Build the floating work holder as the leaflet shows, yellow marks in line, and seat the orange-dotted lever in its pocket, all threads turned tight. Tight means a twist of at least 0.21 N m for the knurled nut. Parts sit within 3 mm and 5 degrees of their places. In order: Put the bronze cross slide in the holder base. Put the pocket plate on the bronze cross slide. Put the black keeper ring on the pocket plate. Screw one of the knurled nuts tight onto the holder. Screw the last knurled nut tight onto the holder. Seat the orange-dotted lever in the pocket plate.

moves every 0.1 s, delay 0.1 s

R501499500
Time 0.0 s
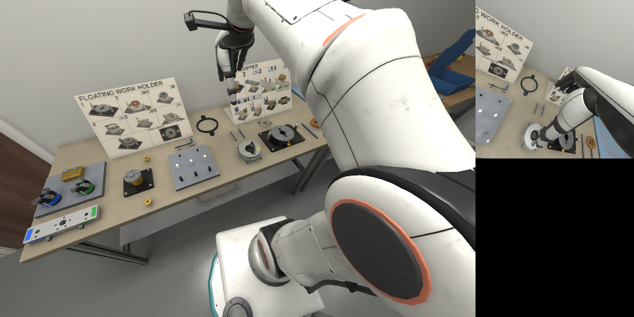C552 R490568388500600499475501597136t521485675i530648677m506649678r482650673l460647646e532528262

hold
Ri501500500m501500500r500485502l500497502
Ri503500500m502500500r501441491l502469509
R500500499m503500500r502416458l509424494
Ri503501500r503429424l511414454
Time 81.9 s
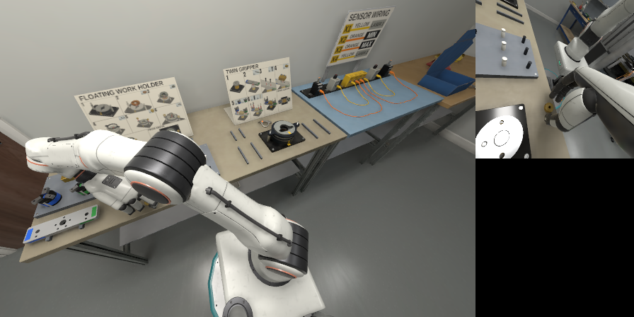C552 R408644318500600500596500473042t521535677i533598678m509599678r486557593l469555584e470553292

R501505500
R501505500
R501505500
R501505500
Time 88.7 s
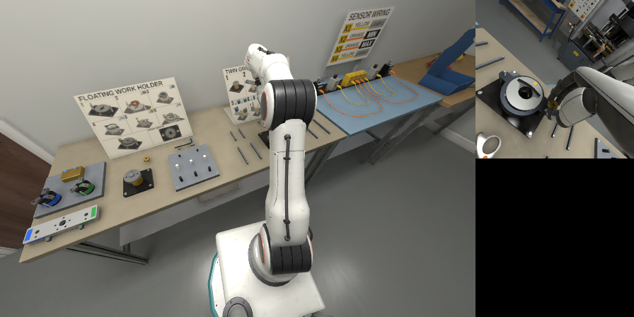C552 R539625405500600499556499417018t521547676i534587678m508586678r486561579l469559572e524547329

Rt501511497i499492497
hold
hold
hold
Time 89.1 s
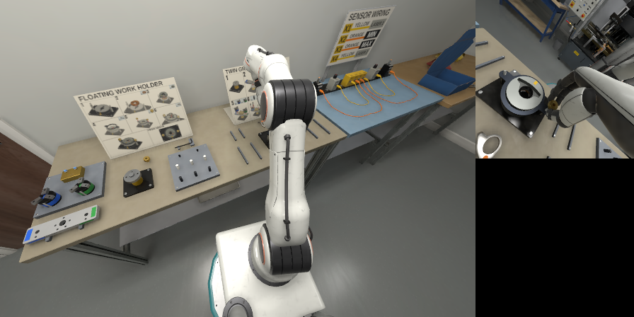C552 R539625405500600500556500417018t521547676i534586678m508586677r486561579l469559572e524547329

hold
R499499498
hold
hold
hold
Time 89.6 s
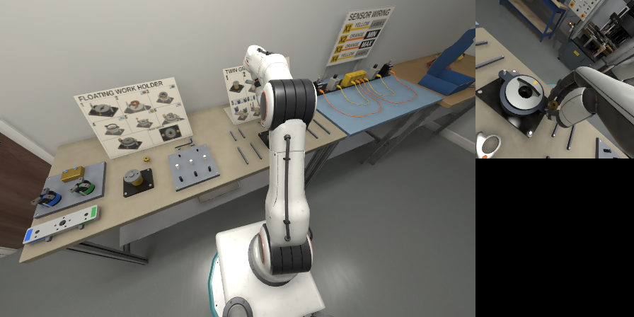C552 R539625405500600500556500417018t521547676i534586678m508586677r486561579l469559572e524547328

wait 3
R500500500
R500502500
R499504500
R499505499
R500505499
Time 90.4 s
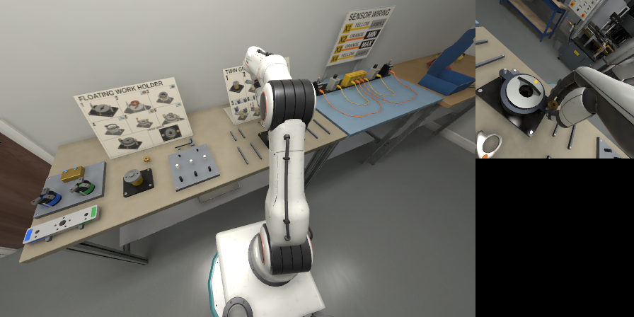C552 R539627405500600500556500417018t521547676i534586678m508586677r486561579l469559572e524548329

R501505499
R501505499
R500505499t503512497
R500505499
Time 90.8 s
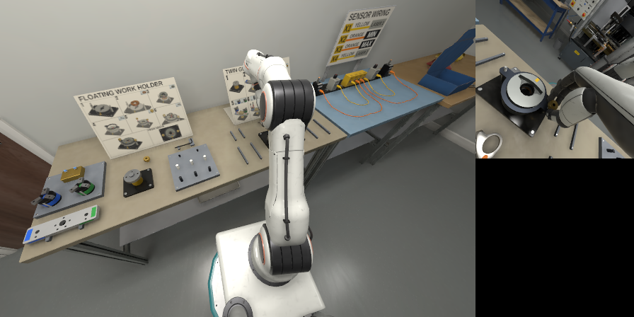C552 R539629405500600500556500417018t521547676i534586678m508586677r486561579l469559572e524548329

R500505499
R500504499
hold
R500499499
hold
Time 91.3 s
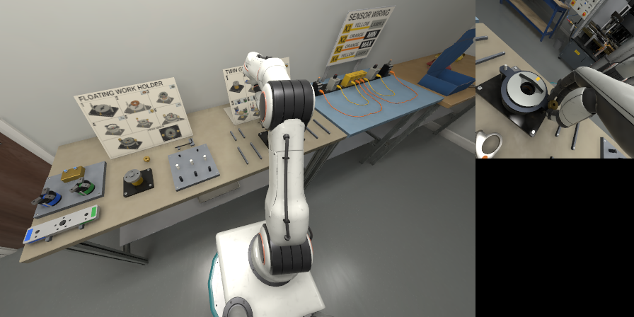C552 R539631406500600500556500417018t522547676i534586678m508586677r486561579l469559572e524548330

hold
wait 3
R500499499501503500500t501506499i499496499m500498499
R500499499501506500500t500501500i500500501m500499500
R500499499500508501500t500499500i500501500m500501500
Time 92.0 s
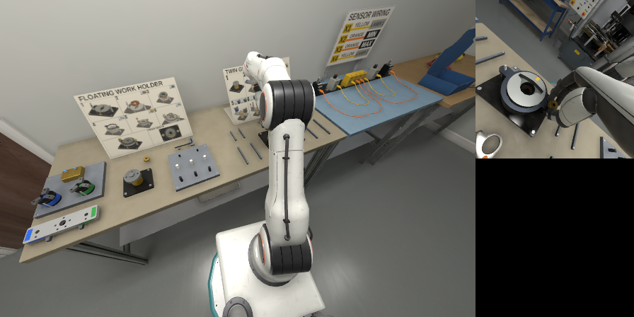C552 R539631405500600500554500416018t522546677i534587678m508586677r486561579l469559572e524548329

R501499499500508501500t500498500i500501500m500502500
R501499500500508500500i500502499
R502498500500507500500t500498500i500502500m500503500
R514497503500504500500i500502500m500502500
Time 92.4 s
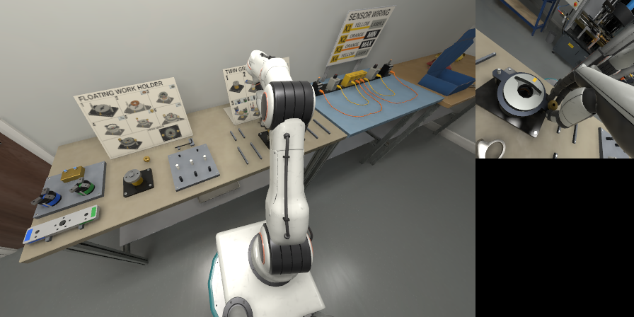C552 R539631406500600500544500410023t521544677i534589678m509588678r486561579l469559572e525550332

R523495506
R509497510
R486499512500500500500t500499500r500499502l500499502
R473501503r500497509l501497507
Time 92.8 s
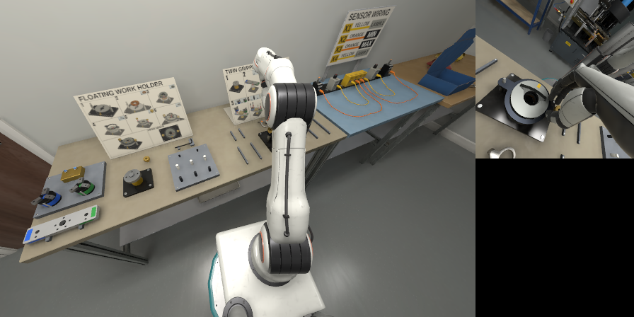C552 R544629408500600500541500409026t521543677i534591678m509591678r486561579l469559572e527552334

R469502492l501497507
R476501481m499486497
R486500475i497493499m500488497
R504499477i497490498m500498499
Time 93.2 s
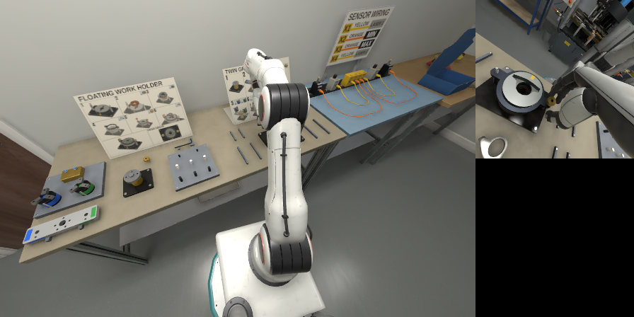C552 R534630406501600500541499409031t521542677i536598679m509591678r486558588l469556579e524551333

R518498482i499497499m500502500r500500501l500500501
R527498494i500501500r500500503l500500502
R529498507m500502501l501500502
R524499518t509507499l501500502
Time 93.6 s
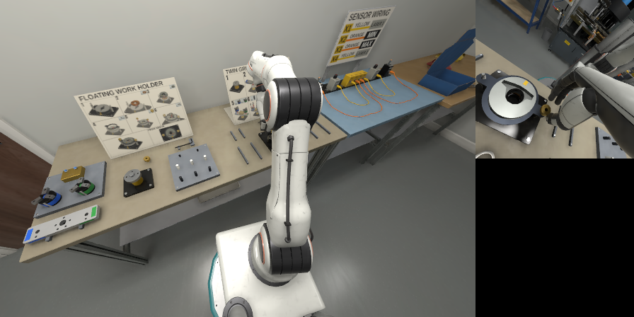C552 R539630400500600501541501409033t513536677i534589678m509590677r486558589l469556580e526546327

R515499524t516514499r500499501l501500502
R497500521t511516498
R481501516t502503499r500499501
R472501504t498498500r500500502l500499501
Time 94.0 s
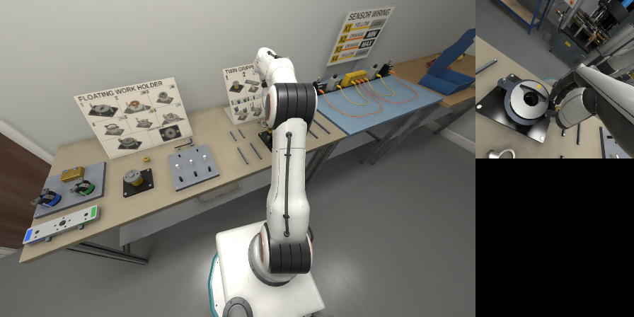C552 R544629408500600499540500409026t524544676i534591678m509591678r486557592l470556583e527552334

R469501491t496496501
R477500481m499487496l500500501
R487500476t499499500i498493498m500490496
R504499477i498491498m500498499
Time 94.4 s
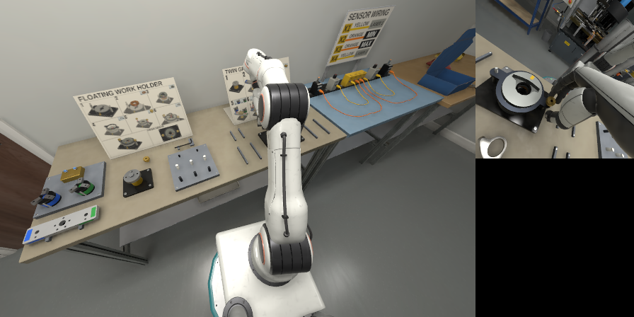C552 R535630407501600500541499409033t522542677i536599680m509593679r486557593l470555584e524551333

R518498482i499497500m500501501
R527498494i500500501m500503501
R529498507t502503500i500501500m500502501
R524499519t509508500
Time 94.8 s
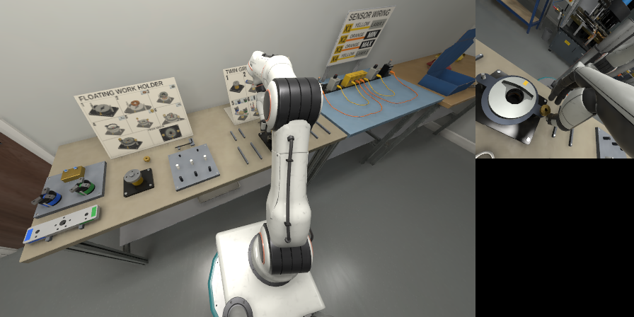C552 R539630399500600501541501409034t513535677i533590678m509590678r486557593l469556584e526545327

R515499524t516514499
R497500521t511516498
R481500516t502503499
R473501504t497498500
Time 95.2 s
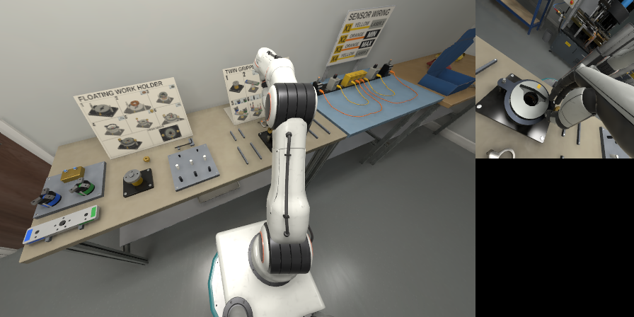C552 R544629408500600499540500409026t524544676i533591678m509591678r486557593l470556584e527553335

R469501492
R476501481m499487496
R486500475m500489496
R504499477i498491498m500498499
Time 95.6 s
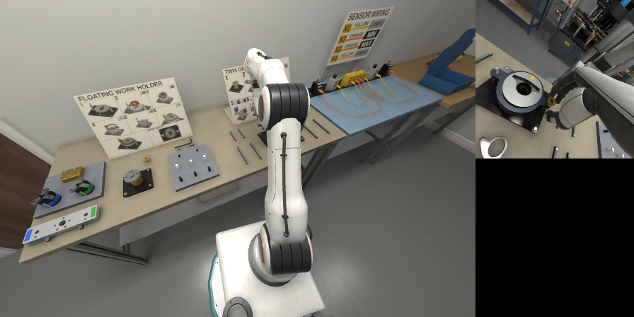C552 R534630406501600500541499409031t522542676i535598679m509592678r486557593l469556584e524551333

R518498482i500497500m500501501
R527499495i500500501m500503501
R529499507
R524499518t510507500i500501500
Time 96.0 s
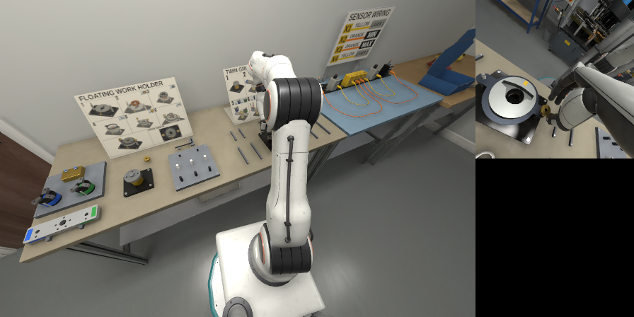C552 R538630399500600501541501409032t517537677i533590678m509590677r486557593l469556584e526546327

R515499524t516514499
R497500521t511516498
R481501516t502504500
R472501504t498498500
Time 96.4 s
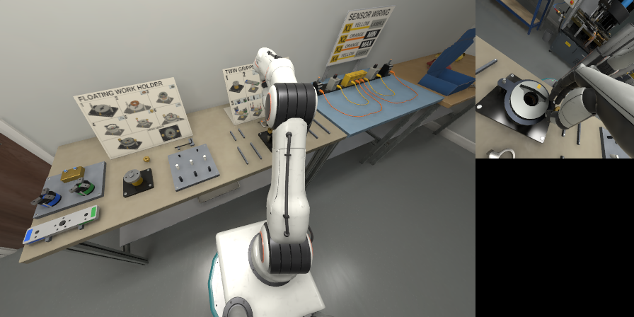C552 R544629408500600499541500409026t524544676i533591678m509591678r486557593l470556584e527552334

R470501493m499493499
R478500493t497498500m499487497
Ri498493498m499488497
Ri497487498m500496499
